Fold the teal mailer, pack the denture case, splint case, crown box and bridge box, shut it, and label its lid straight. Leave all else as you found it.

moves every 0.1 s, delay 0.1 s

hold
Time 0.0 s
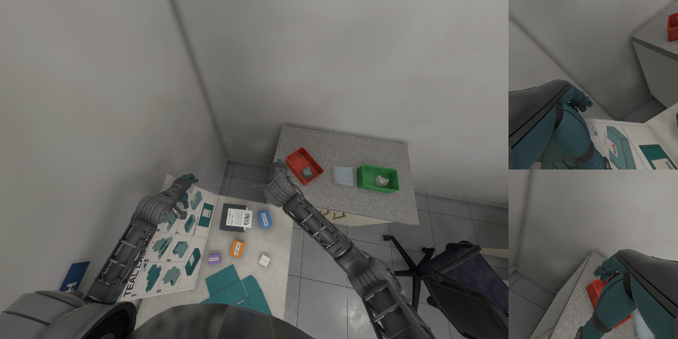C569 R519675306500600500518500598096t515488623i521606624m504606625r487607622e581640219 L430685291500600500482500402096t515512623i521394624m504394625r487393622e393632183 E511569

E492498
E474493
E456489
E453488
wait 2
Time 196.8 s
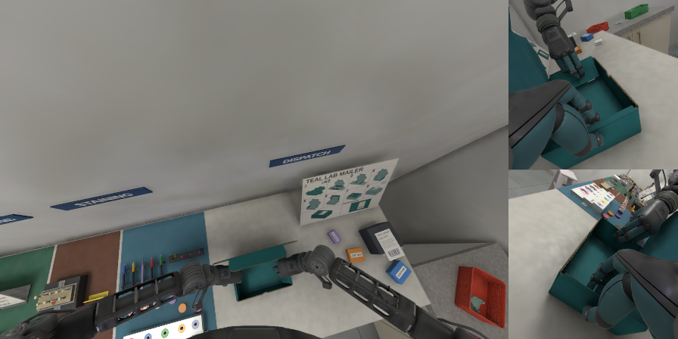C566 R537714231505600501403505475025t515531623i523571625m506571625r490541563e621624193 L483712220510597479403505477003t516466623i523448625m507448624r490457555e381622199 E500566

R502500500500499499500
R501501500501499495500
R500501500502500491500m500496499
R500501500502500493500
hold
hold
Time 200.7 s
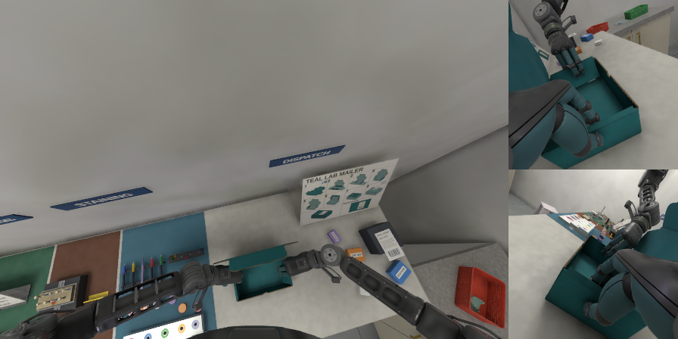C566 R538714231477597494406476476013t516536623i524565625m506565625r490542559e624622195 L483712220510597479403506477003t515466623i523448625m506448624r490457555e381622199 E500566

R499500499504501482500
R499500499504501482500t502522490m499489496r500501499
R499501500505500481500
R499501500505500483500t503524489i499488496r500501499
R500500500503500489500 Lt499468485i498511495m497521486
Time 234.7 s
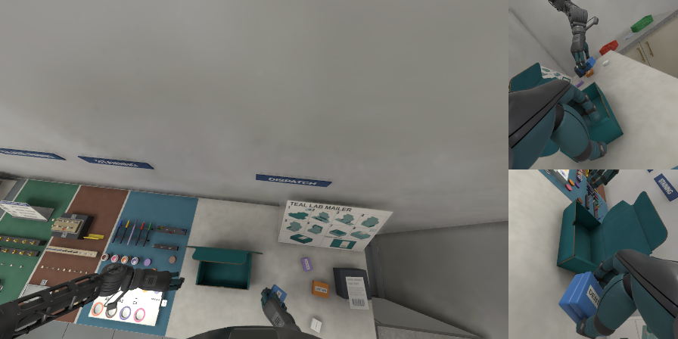C566 R518710206517594530417498555053t515510625i523579625m506579626r490543556e612623172 L419709221526597497404526510034t515478625i524429625m506429625r490460566e359587205 E500566

R450501522502489501500e469528515
R450501522503489500500e467527517
R449502521503488499500
R449502521503488499500
R449502523503488498500
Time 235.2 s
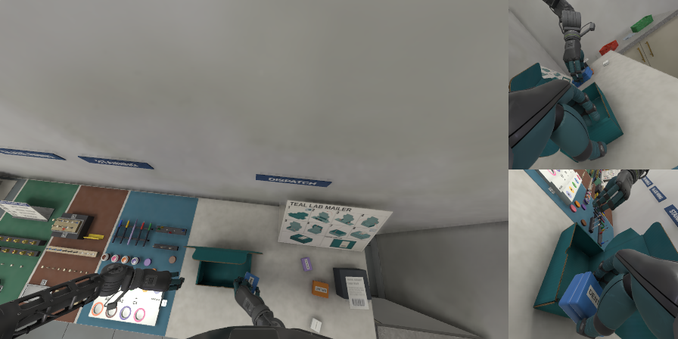C566 R492711217511592537407496538053t515510625i523579625m506579626r490543556e595637179 L419709221526597497404526510034t515478625i524429625m506429625r490460566e359587205 E500566

R450503523503488498500
R449504523503487497500
R450505523503487497500e458515534
R453504522503488497500e460511533
R470502515502493498500e474506522
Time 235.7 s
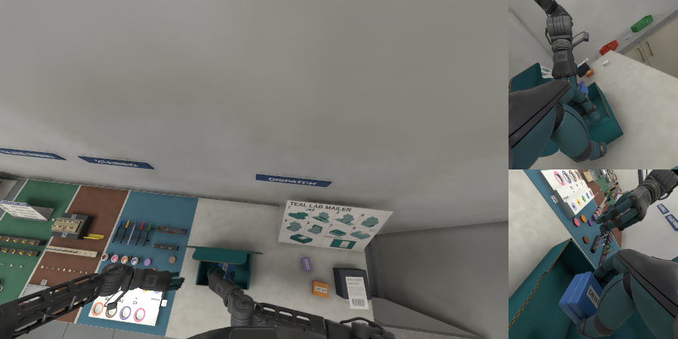C566 R466712230506589545401499516053t515510625i523579625m506579626r490543556e574647193 L419709221526597497404526510034t515478625i524429625m506429625r490460566e359587205 E500566

hold
hold
hold
R501516503500499501500
R502532506
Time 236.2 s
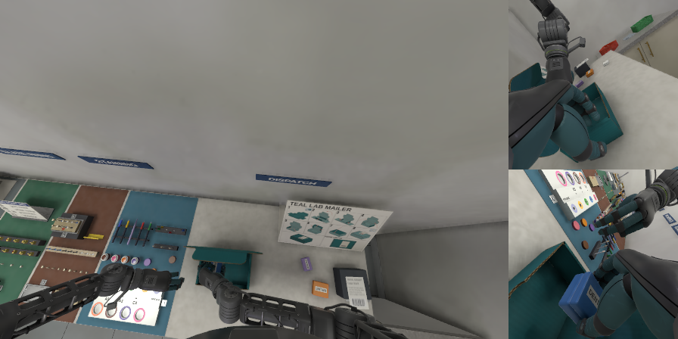C566 R458713234505588546401500510053t515510625i523579625m506579626r490543556e567648199 L419709221526597497404526510034t515478625i524429625m506429625r490460566e359587206 E500566

R503539508
R501535507
R501530505
R501524503
R500518501
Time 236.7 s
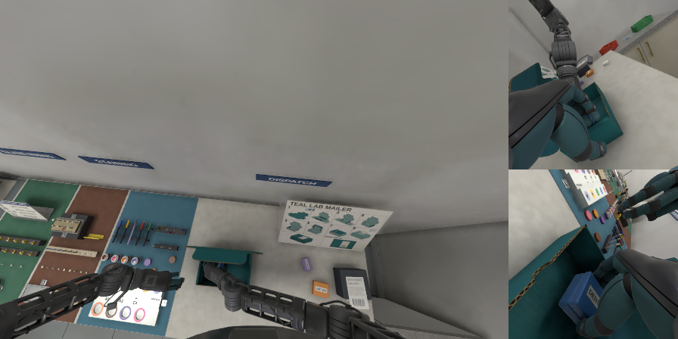C566 R459729237504588547400500509053t515510625i523579625m506579626r490543556e563649200 L419709221526597497404526510034t515478625i524429625m506429625r490460566e359586206 E500566

R500513500
R500508500
hold
hold
hold
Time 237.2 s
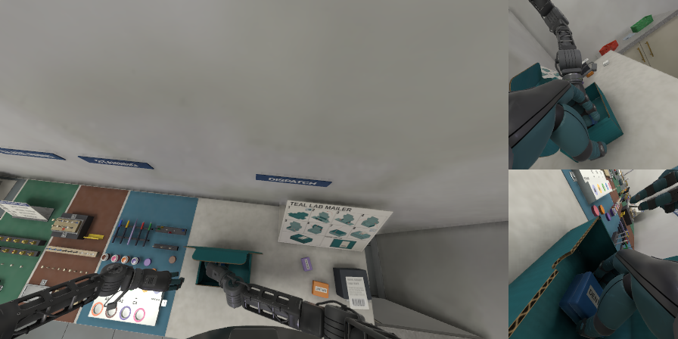C566 R459735237504588546400500509053t515510625i523579625m506578625r490543556e560649200 L419709221526597497404526510034t515478625i524429625m506429625r490460566e359587206 E500566

Rt500507500i500497500m500497499
Rt500499500i500499500m500499500
Rt500498500i500502500m500502500
Rt500496500i500504500m500504500
Rt500496500i500507500m500508500r500499502
Rt500498500i500506500r500499505
Rt500501500m500504500r500499505
Ri500501500r500499506
Rr500499505
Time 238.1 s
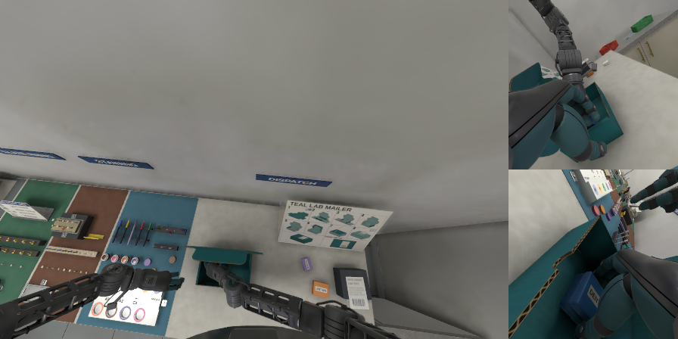C566 R459735237504588546400500509066t515505625i523586625m506586626r490542560e560649200 L419709221526597497404526510034t515478625i524429625m506429625r490460566e359587206 E500566

Rr500499504
R500490499
R500472497
R500458493e519499499
R502453490500501500500e519499496
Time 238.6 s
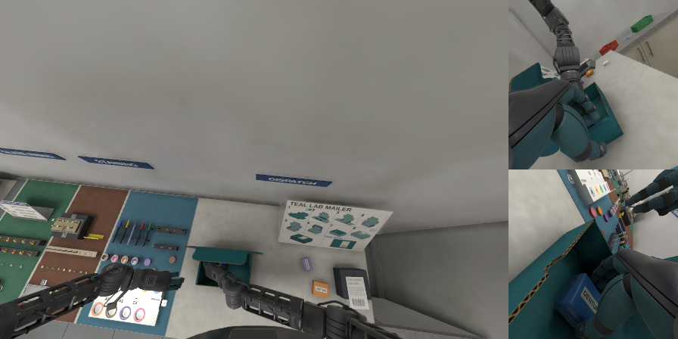C566 R459730237504588547400500509064t515507625i523586626m506587626r490541565e562649200 L419709221526597497404526510034t515478625i524429625m506429625r490460566e359586206 E500566

R508460489500505500500t500492500i500508500m500508500e518498488
R518473489499511501500
R528487490499516501500
R534495491499519501500
R536498491499520501500
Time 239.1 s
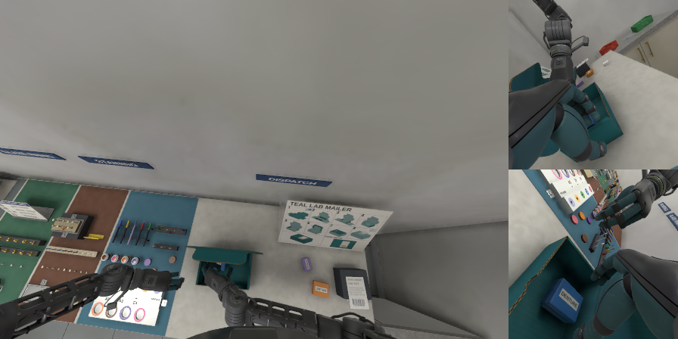C566 R466714231509589544403499522079t515500625i523594626m506594626r490541566e572647192 L419709221526597497404526510034t515478625i524429625m506429625r490460566e359587206 E500566

R537499491499520501500
R539499490499520501500
R540500490499520500500
R541500490499520499500e516488480
R542500490499520499500
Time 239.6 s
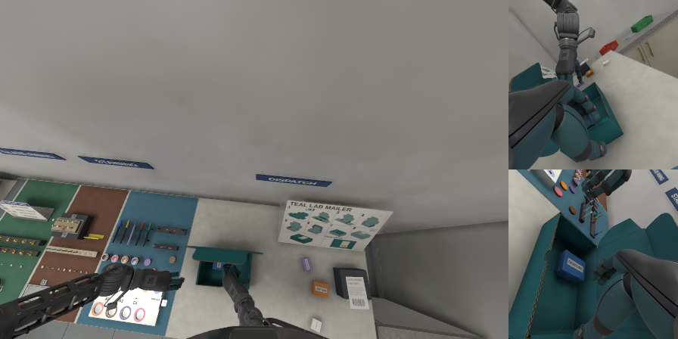C566 R486713226522590537416498555080t515499625i523594626m506594625r490541566e581641177 L419709221526597497404526510034t515478625i524429625m506429625r490460566e359587206 E500566

R544500489500521499500
R544501488500521498500
R545501488500520497500
R547501488500520497500
R549501487500520498500
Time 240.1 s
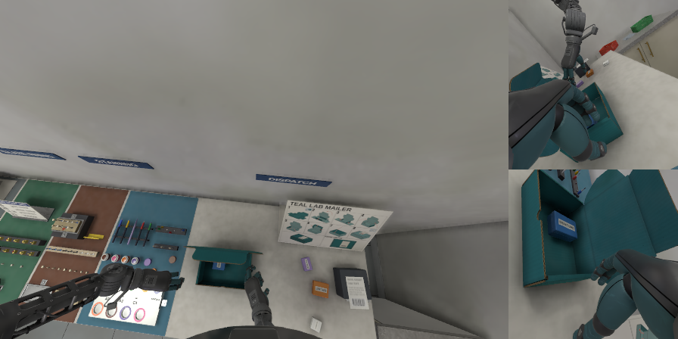C566 R508713220535590525441500581080t515499625i523594626m506594625r490541566e589634167 L419709221526597497404526510034t515478625i524429625m506429625r490460566e359587206 E500566

R550501487501520498500e518485490
R552502487501520498500
R554502486500520498500
R556502485500519498500
R556503485500518498500
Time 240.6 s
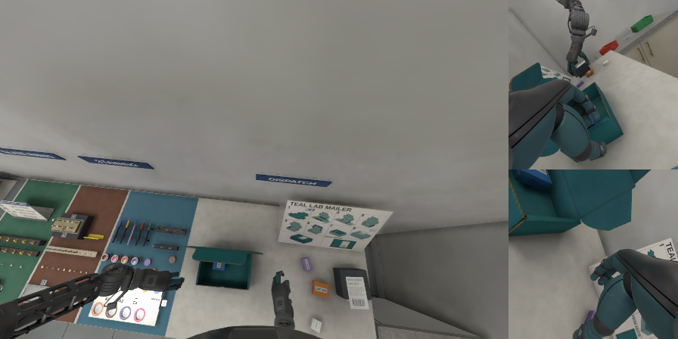C566 R535714212544589512473501596080t515499625i523594626m506594625r490541566e598626162 L419709221526597497404526510034t515478625i524429625m506429625r490460566e359587205 E500566

R556503485501518499500
R555503484501517499500
R556503484500516499500e524479502
R556503485500516499500
R545502489500512500500
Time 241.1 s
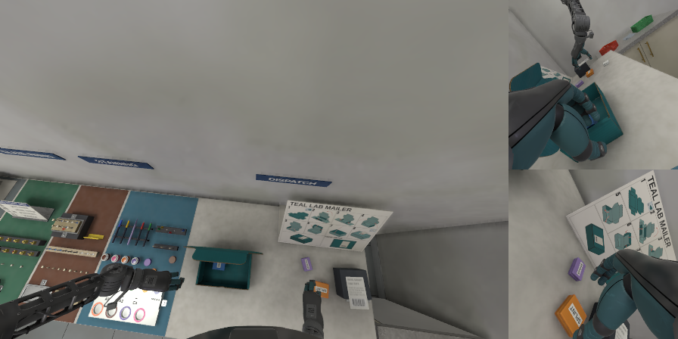C566 R564715203547588498503500600080t515499625i523594626m506594625r490541566e610615160 L419709221526597497404526510034t515478625i524429625m506429625r490460566e359587206 E500566

R523501493500506500500
hold
hold
hold
hold
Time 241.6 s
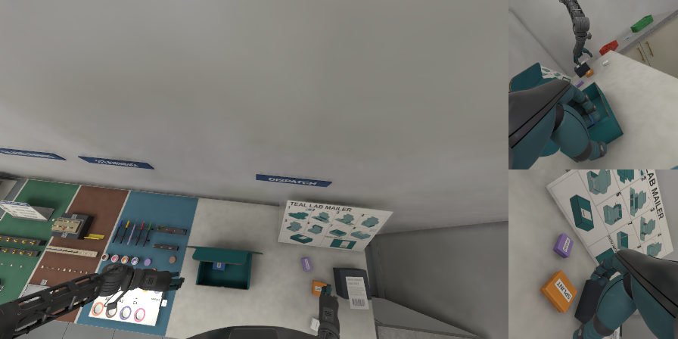C566 R575716200546589493514500599080t515499625i523594626m506594625r490541566e615610161 L419709221526597497404526510034t515478625i524429625m506429625r490460566e359587205 E500566

R501517511500503500500
R502533520500506500500t500504500i500498500m500498500
R501541521500506500500t500502500
R500538512t500504500m500498500
R501532505500501500500t500499500i500501500m500500499
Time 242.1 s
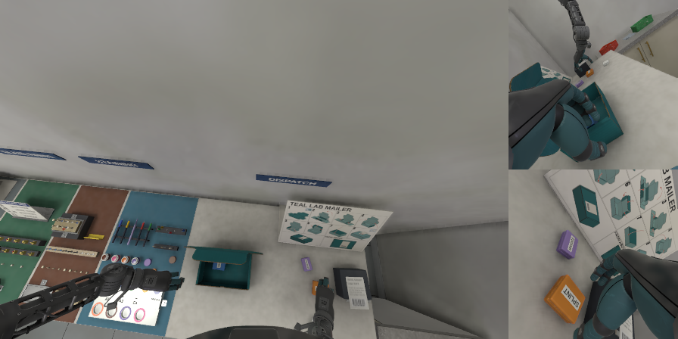C566 R576726206546588491520500598076t515501625i523593626m506593625r490541566e609618162 L419709221526597497404526510034t515478625i524429625m506429625r490460566e359587205 E500566

R500525502t500504500i500498500m500498500
R500514500t500499500i500501500m501500500
R500505500t500505500i500498500m500497500
Rt500499500i500499500m500499500
Rt500503500i500496500m500495500
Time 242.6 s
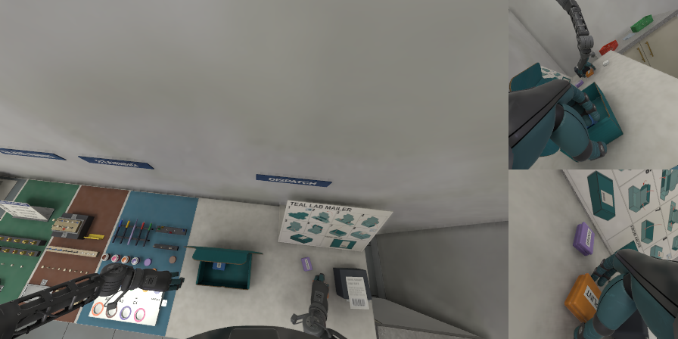C566 R576737207546588490521500598074t515503625i523592626m507592625r490541566e603624164 L419709221526597497404526510034t515478625i524429625m506429625r490460566e359587205 E500566

Rt500503500i500496500m500495500
Ri500496500m500495500
Rt500503500i500496500m500495500
Rt500503500i500496500m500495500
Rt500503500i500496500m500495500
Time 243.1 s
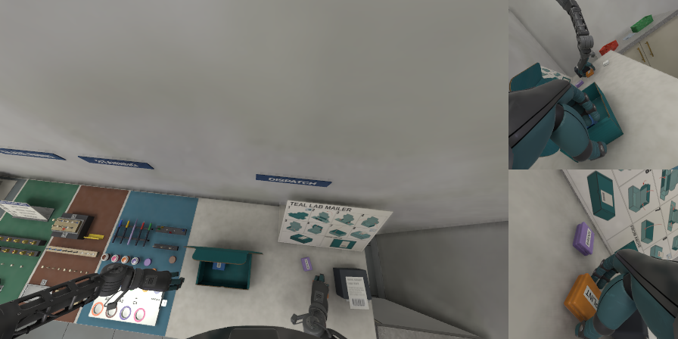C566 R576737207546588490521500598064t515507625i523587625m506585625r490541566e603624164 L419709221526597497404526510034t515478625i524429625m506429625r490460566e359587205 E500566

Rt500503500i500495500m500495500
Rt500504500i500495500m500495500
Ri500495500m500495500
Rt500499500i500495500m500501500
Ri500495500m500501500
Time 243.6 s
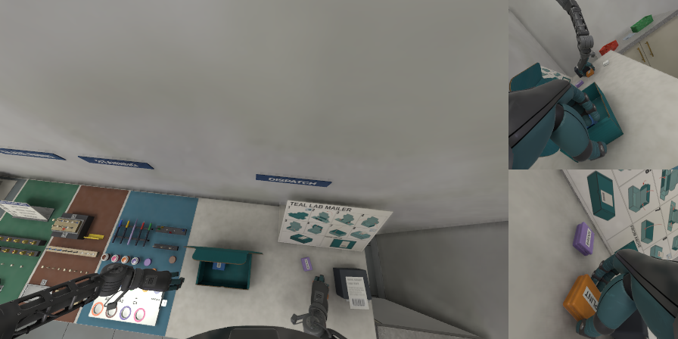C566 R576737207546588490521500598054t515510625i523580626m506579625r490541566e603624164 L419709221526597497404526510034t515478625i524429625m506429625r490460566e359587205 E500566

Rt500502500i500499500m500498500
Rt500510499i500499499m500495499r500500499
Rt501515498i500497499m500493498r500500497
Ri500495499
Rt500514499i500492500m500491499r500500497
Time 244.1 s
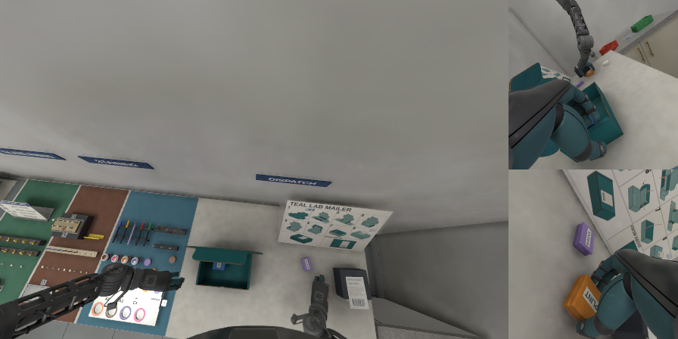C566 R576737207546588490521500598052t515511624i524579625m506578625r490541564e603624164 L419709221526597497404526510034t515478625i524429625m506429625r490460566e359587205 E500566

Rt500513499r500500497
hold
Rr500500497
hold
Ri499494499r500501497
hold
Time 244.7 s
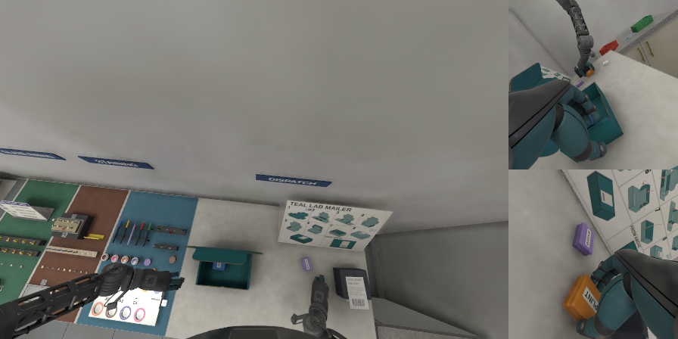C566 R576737207546588490521500598051t515511624i524577626m507577626r490541559e603624164 L419709221526597497404526510034t515478625i524429625m506429625r490460566e359587205 E500566

hold
R497483500t501514499m499493498r500501499
R493467501500498500500e516486497
R479466504499494501500
R464475508499490501500
R450483510499487501500
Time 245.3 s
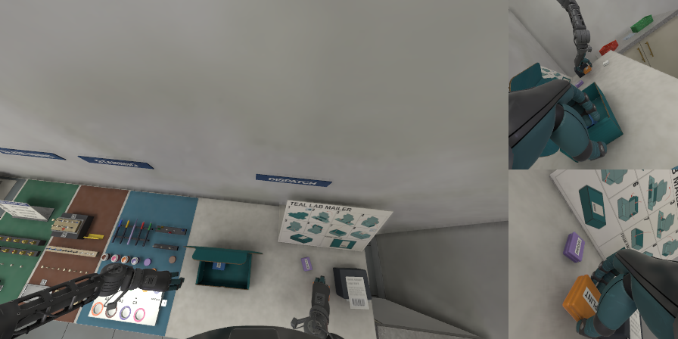C566 R573727208546589492517500598051t516511624i523577626m506577626r490542557e607620163 L420709221526597497404526510034t515478625i524429625m506429625r490460566e359587206 E500566

R445487511499484502500
R445489511499483502500
R445490511499482502500
R446490511499481501500e484515508
R447491511500481502500
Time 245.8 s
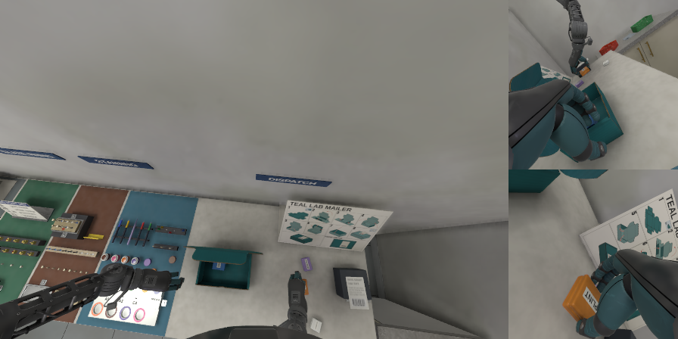C566 R546720214544590502490503599051t516511624i523577626m506577626r490542556e600626163 L419709221526597497404526510034t515478625i524429625m506429625r490460566e359586206 E500566

R450491511500480502500
R453492509500480501500
R457493509500480501500
R459494509501480501500
R461495508501480501500
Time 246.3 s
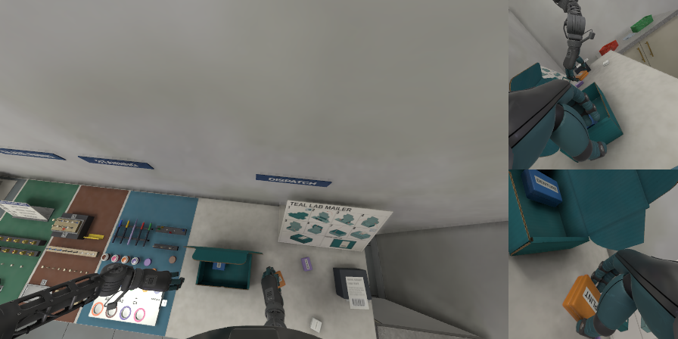C566 R521716220540590517457503590051t516511624i523577626m506577626r490542556e592633167 L419709221526597497404526510034t515478625i524429625m506429625r490460566e359587205 E500566

R463495508501480501500
R466496507500480501500e495511516
R468497507500480500500e496510518
R470498507501480500500
R471498507501481501500
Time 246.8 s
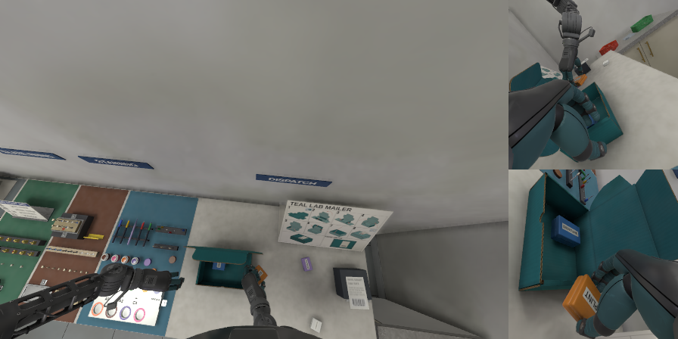C566 R502713224531590530428501569051t516511624i523577626m506577626r490542556e588638174 L419709221526597497404526510034t515478625i524429625m506429625r490460566e359586206 E500566

R473498506501481501500
R474498507501480500500
R476500506501480500500
R478501506501480500500
R481502505501480500500
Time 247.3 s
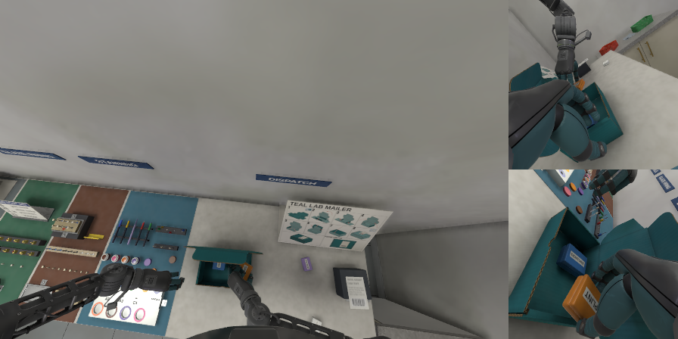C566 R487713228518589541409500540051t516511624i523577626m506577626r490542556e586642184 L419709221526597497404526510034t515478625i524429625m506429625r490460566e359587205 E500566

R483504506501481500500
R488512508501484500500
R492521509500488500500
R497531510500493500500t499515499m501493498r500501499e493505518
R499537510e488505511
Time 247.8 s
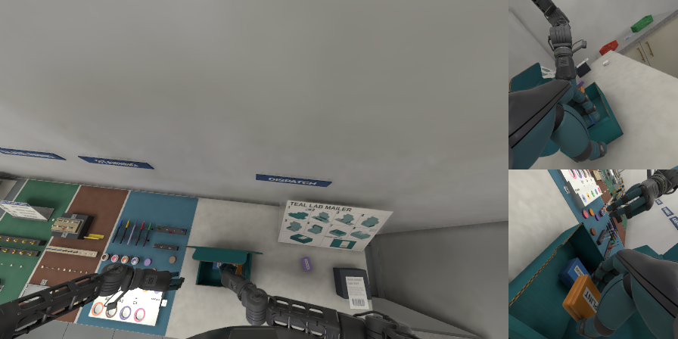C566 R479718232506588547401500512051t516511624i523577626m506577626r490542556e585645196 L419709221526597497404526510034t515478625i524429625m506429625r490460566e359587205 E500566

R500536508e486504505
R500531506e486503502
R500524503
R501517502t502514499m499492498
R501510500
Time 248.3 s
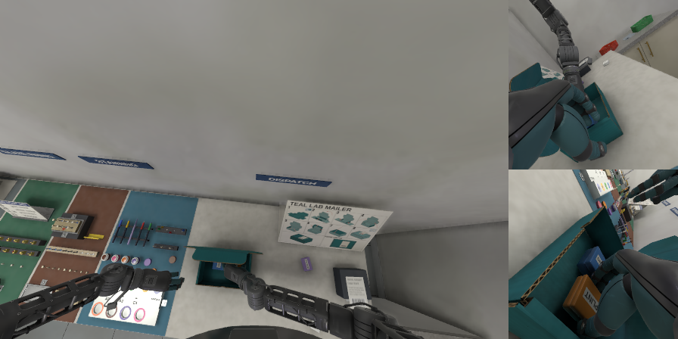C566 R479734236504588547400500509051t514511624i524577625m507577625r490543556e579647199 L419709221526597497404526510034t515478625i524429625m506429625r490460566e359587205 E500566

R500503500
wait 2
Rt501511499i499496499m500495498
Rt500504500i500499500m500498500
Rt500499500i500501500m500501500
Rt500497500i500503500m500503500
Rt500496500i500504500m500504500
hold
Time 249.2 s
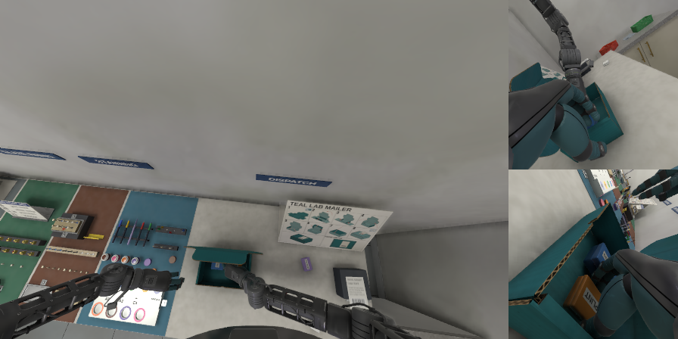C566 R479736236504588547400500509055t515509624i523579625m506578625r490543556e578647199 L419709221526597497404526510034t515478625i524429625m506429625r490460566e359587205 E500566

Rt500499500
Rt500501500i500501500m500501500
Rt500502500i500503500m500503500r500499502
Rr500498506
R500497500t500502500i500502500r500497506
R500482498r500499505
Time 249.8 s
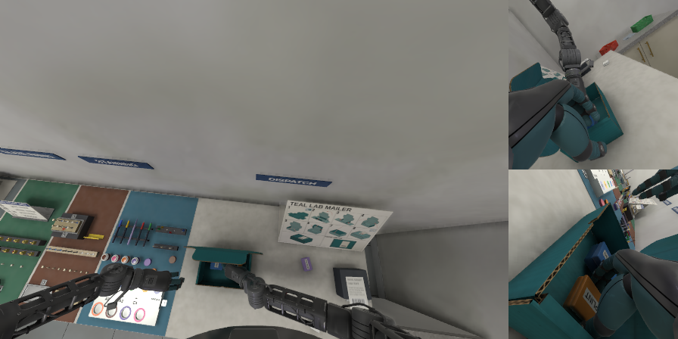C566 R479736236504588547400500509061t515508624i523584625m506584625r490542559e578647199 L419709221526597497404526510034t515478625i524429625m506429625r490460566e359587205 E500566

R500464494
R502453488500501500500r500500502
R506454483499502500500t500499500i500502500m500502500r500499502
R519466477496506501500r500499503e527490484
R533481472494509502500m500502500e532485478
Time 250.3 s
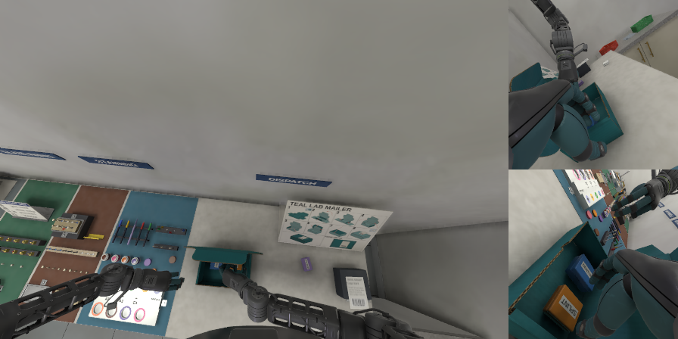C566 R480718231505589545401500511062t515508624i523585625m506585625r490540564e586645196 L419709221526597497404526510034t515478625i524429625m506429625r490460566e359587205 E500566

R544492468493511502500t500499500e537479473
R548497467493511502500
R549499468493509502500
R550500468493508502500
R550500468494506501500
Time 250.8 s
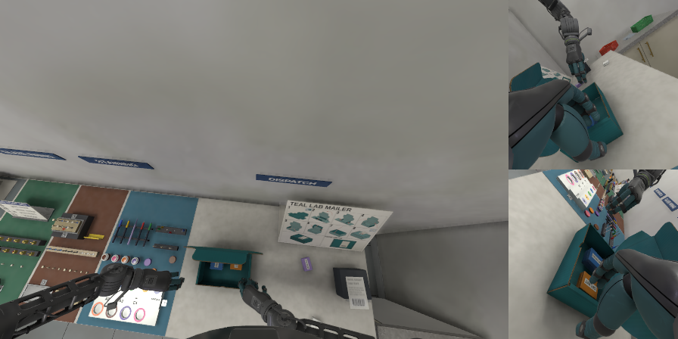C566 R503714214508594533404498528063t515508624i523586625m506586625r490540566e604634184 L419709221526597497404526510034t515478625i524429625m506429625r490460566e359587205 E500566

R550501468495506501500
R550501469496505501500e532467492
R551501469496504501500
R551501469496504501500
R550501468495504501500
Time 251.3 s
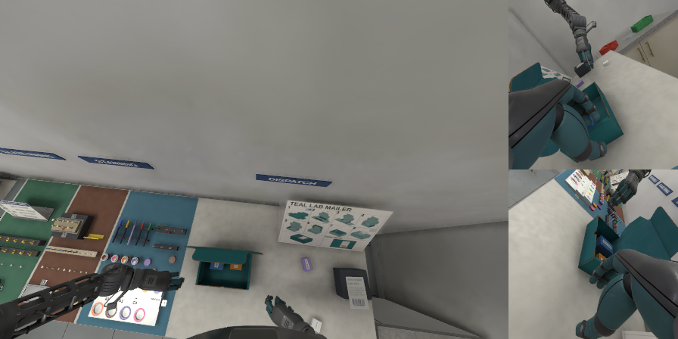C566 R529714197508597524407499537063t515508625i523586625m506586625r490540566e621617178 L419709221526597497404526510034t515478625i524429625m506429625r490460566e359587206 E500566

R550502468496504501500
R551502470496504501500
R551502469496504501500
R551502470496503501500
R551503469497503502500
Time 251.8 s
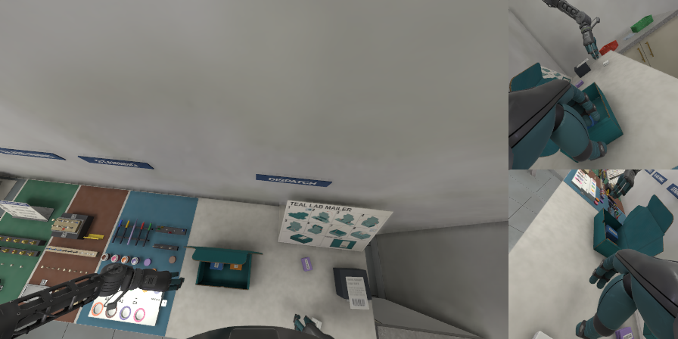C566 R555715181508598516410500543064t515508625i523586625m506586625r490540566e632602180 L419709221526597497404526510034t515478625i524429625m506429625r490460566e359587206 E500566

R548503471497503502500
R531501481
R512500493499501500500
hold
hold
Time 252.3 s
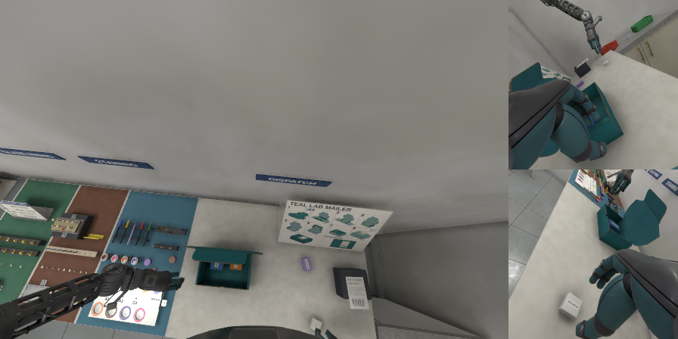C566 R570716171506599512411500545064t515507624i523586625m506586625r490540566e636595184 L419709221526597497404526510034t515478625i524429625m506429625r490460566e359587206 E500566

R494518505500499499500
R489535510500497499500t500505500i500497500m500497500r500500499
R488544510500497500500t501500500i501500500m500499500r500500501
R494540506500498500500t500505500i500497500m500497500r500500499
R498532502t500499500i500499500m500499500r500500501
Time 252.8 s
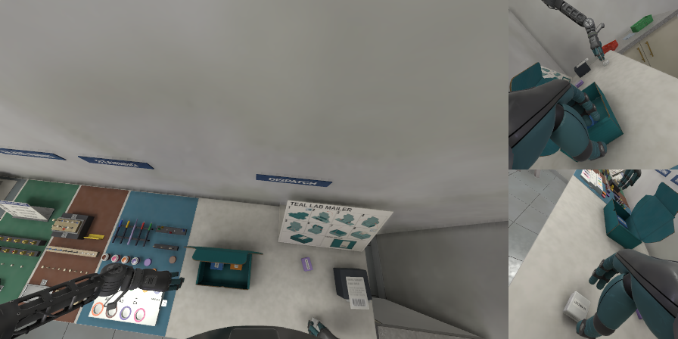C566 R567729174506599513410500543060t515510625i524585625m506585625r490540566e631604181 L419709221526597497404526510034t515478625i524429625m506429625r490460566e359586206 E500566

R498524501t500505500i500497500m500498500r500500499
R499514501t500499500i500499500m500499500r500500501
Rm499500500
Rt500498500m500501500
Rt500504500i500495500m500495500
hold
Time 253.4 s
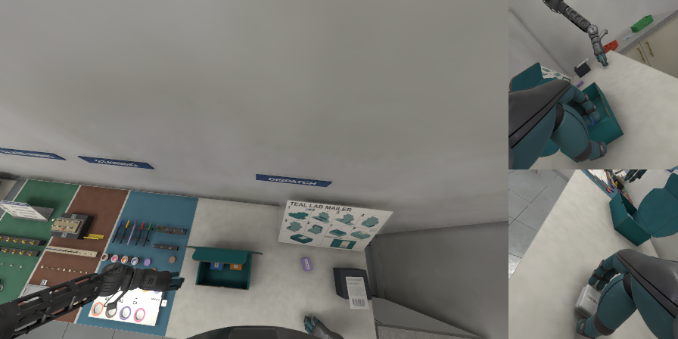C566 R567738175506599513409500542058t515510625i524583625m506583625r490540566e626611180 L419709221526597497404526510034t515478625i524429625m506429625r490460566e359586206 E500566

Ri500495500m500495500
Rt500504500i500495500m500495500
Rt500504500i500495500m500495500
Rt500504500i500495500m500495500
Rt500504500i500495500m500495500
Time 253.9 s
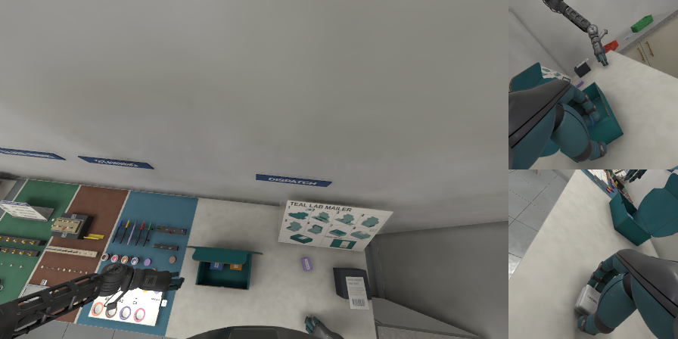C566 R567738175506599513409500542044t515516625i524575625m506575625r490540566e626611180 L419709221526597497404526510034t515478625i524429625m506429625r490460566e359587206 E500566

Rt500504500i500495500m500495500
Rt500501500i500495500m500495500
Rt500503499i500499499m500499499
Rt500509498i499497499m500498498r500500498
Rt501515497i499496499m500496498r500500497
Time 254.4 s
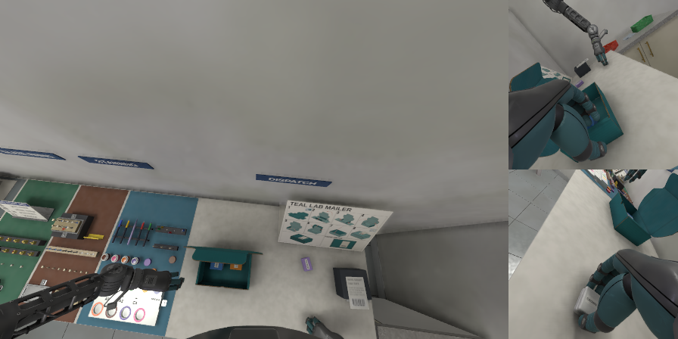C566 R567738175506599513409500542037t515517625i524570626m506570626r490540566e626611180 L419709221526597497404526510034t515478625i524429625m506429625r490460566e359587206 E500566

Ri499494499
Rm500494499r500500497
Ri499493498m500493498r500500497
hold
Rr500500497
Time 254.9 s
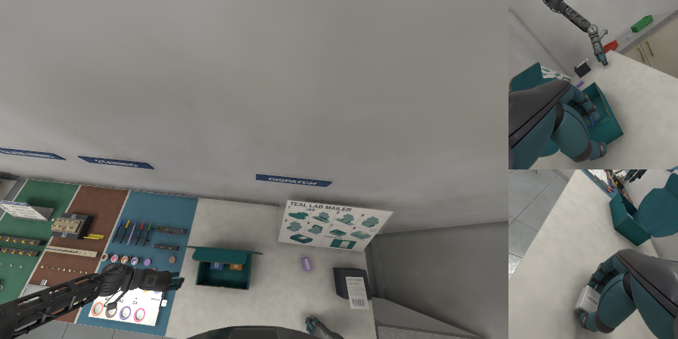C566 R567738175506599513409500542035t515520624i523571625m506571625r490540562e626611180 L419709221526597497404526510034t515478625i524429625m506429625r490460566e359587206 E500566

hold
Rt501513498r500501497
hold
hold
R499482500i500494499r500501498
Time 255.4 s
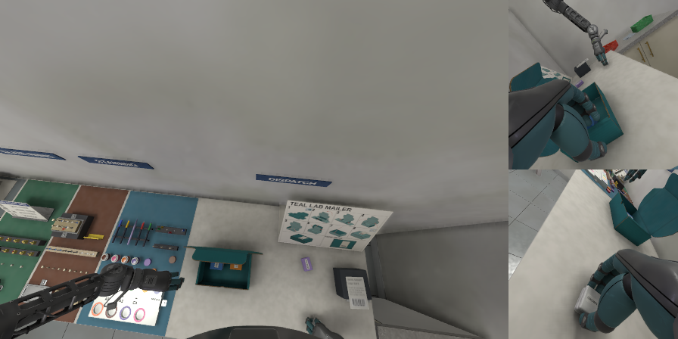C566 R567738175506599513409500542035t515520624i523570625m506571625r490541558e626611180 L419709221526597497404526510034t515478625i524429625m506429625r490460566e359587206 E500566

R494467502
R482465508500499501500
R467474515r500501499
R455482520500499502500
R451486520499498502500
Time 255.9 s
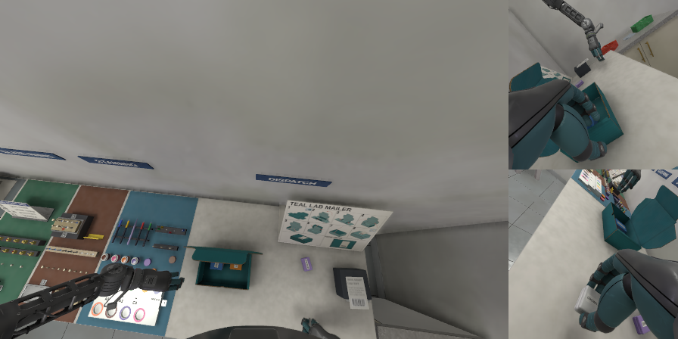C566 R557725179505599513409500542035t515520624i524570625m507571625r490542556e630605180 L419709221526597497404526510034t515478625i524429625m506429625r490460566e359587205 E500566

R449488522500497502500
R449489523500497501500e486519497
R449490522500497501500e485523502
R449490522500497501500e483527507
R448491521499496501500
